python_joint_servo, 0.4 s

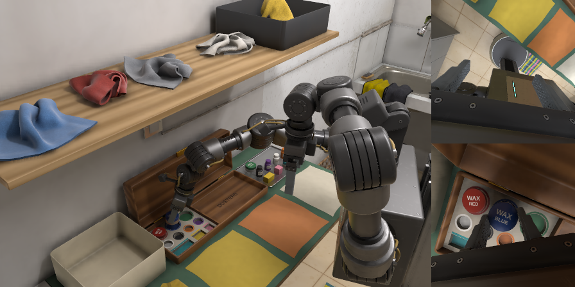R joints 99 -7 -115 50 -61 8 139, 707 -4 69, 33 8 -94, 23 -97 0, 48. L joints 170 25 -105 118 -70 73 -173, 275 157 455, 0 0 -100, 1 -100 0, 110. Torso joints 668. Base. Camera 188 1018 1060, 28 -81 -52, -94 -33 0
right.servo_j([1.720, -0.126, -1.998, 0.865, -1.070, 0.145, 2.421])
right.gripper.move(0.048)
left.servo_j([2.960, 0.436, -1.834, 2.056, -1.213, 1.266, -3.012])
left.gripper.move(0.110)
torso.move(0.668)
base.move(0.000, 0.000, 0.000)

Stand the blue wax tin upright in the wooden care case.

right.servo_j([1.716, -0.124, -1.997, 0.870, -1.068, 0.139, 2.422])
right.gripper.move(0.042)
